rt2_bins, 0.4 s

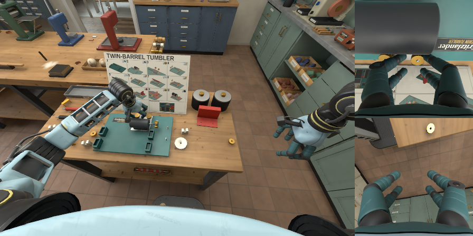R 330 -342 176, 0 0 -100, 98 -21 0, 52, tips 19 -34 131, 19 34 131, -19 34 131, -19 -34 131. L 528 245 39, 26 0 -96, -1 100 0, 29, tips 19 23 131, 19 -22 131, -19 -22 131, -19 22 131. Base. Camera 123 6 582, 58 4 -81, 8 -100 0

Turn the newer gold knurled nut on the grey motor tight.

0 129 127 127 128 128 128 135 128 128 128 128 128 128 128 128 128 128 128 128 117 145 128 128 128 128 194 128 128 128 128 128 128 128 128 128 128 128 128 128 128 128
